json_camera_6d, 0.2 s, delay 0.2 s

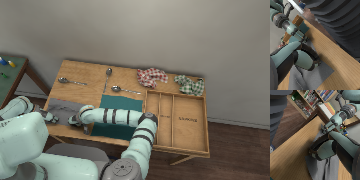R -327 197 981, -4 47 88, -99 -13 3, 3, tips 14 34 102, 18 48 103, 3 51 104. L -470 179 989, -2 47 88, -99 -13 5, 5, tips 14 -34 101, 17 -51 104, 4 -53 104. Base. Camera 985, 3 -47 -88
{"right": {"position": [-0.327, 0.197, 0.981], "rotation": [-0.131, 0.873, -0.470, -0.991, -0.134, 0.026], "gripper": 0.003, "thumb": [0.014, 0.034, 0.102], "index": [0.018, 0.048, 0.103], "middle": [0.003, 0.051, 0.104]}, "left": {"position": [-0.470, 0.179, 0.989], "rotation": [-0.134, 0.875, -0.466, -0.991, -0.127, 0.046], "gripper": 0.005, "thumb": [0.014, -0.034, 0.101], "index": [0.017, -0.051, 0.104], "middle": [0.004, -0.053, 0.104]}, "base": [0.000, 0.000, 0.000]}

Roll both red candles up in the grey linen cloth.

{"right": {"position": [-0.328, 0.197, 0.981], "rotation": [-0.131, 0.873, -0.471, -0.991, -0.135, 0.026], "gripper": 0.000, "thumb": [0.014, 0.041, 0.100], "index": [0.017, 0.042, 0.101], "middle": [0.003, 0.047, 0.103]}, "left": {"position": [-0.469, 0.179, 0.989], "rotation": [-0.134, 0.875, -0.466, -0.991, -0.127, 0.046], "gripper": 0.025, "thumb": [0.013, -0.019, 0.104], "index": [0.018, -0.059, 0.105], "middle": [0.004, -0.059, 0.105]}, "base": [0.000, 0.000, 0.000]}
